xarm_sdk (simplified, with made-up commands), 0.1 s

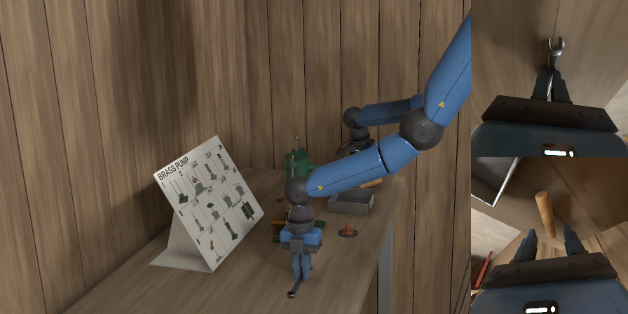R 462 -417 847, -20 -28 -94, 82 -57 0, 52. L 521 277 792, 0 0 -100, -100 1 0, 13. Base. Camera 141 1584 1497, 37 -89 -27, -93 -37 -6
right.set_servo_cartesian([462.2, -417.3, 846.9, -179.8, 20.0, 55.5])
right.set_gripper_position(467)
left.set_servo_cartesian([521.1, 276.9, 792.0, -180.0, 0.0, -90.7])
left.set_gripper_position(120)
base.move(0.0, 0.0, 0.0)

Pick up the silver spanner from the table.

right.set_servo_cartesian([462.7, -417.0, 846.7, -179.8, 20.0, 55.5])
left.set_servo_cartesian([521.4, 277.1, 789.9, -180.0, 0.0, -90.7])
left.set_gripper_position(0)
base.move(0.0, 0.1, 0.0)
